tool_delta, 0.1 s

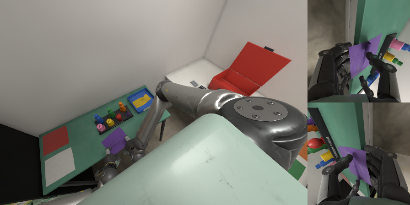R -179 791 221, -44 74 52, 35 67 -66, 28, tips 0 -24 145, 23 22 147, 0 22 147, -23 20 147. L -274 791 150, -30 74 60, -47 -66 58, 35, tips 0 27 145, 23 -26 147, 0 -25 147, -23 -25 147. Base. Camera 807, 0 82 58, 100 0 0

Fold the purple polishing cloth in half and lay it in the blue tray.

R499502500500500500491t500505500i500495500m500495500r500495500 L501496500500500500490t500494500i500505500m500505500r500505500 B500500500
